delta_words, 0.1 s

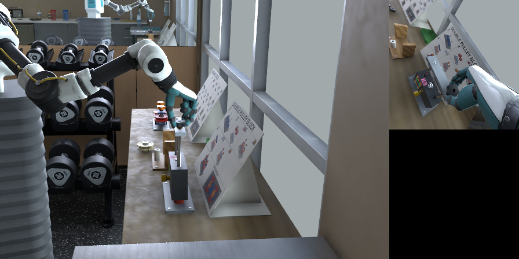R -37 386 1310, 0 100 -1, 77 0 64, 24, tips 15 27 124, 24 65 124, 6 68 125, -10 40 60, -21 39 54. Base. Camera 661, 1 30 95, 100 -2 0

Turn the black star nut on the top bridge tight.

R right 0 cw 23 close 15t502520494i499494499m499489497r500500499l500501498 B500500500
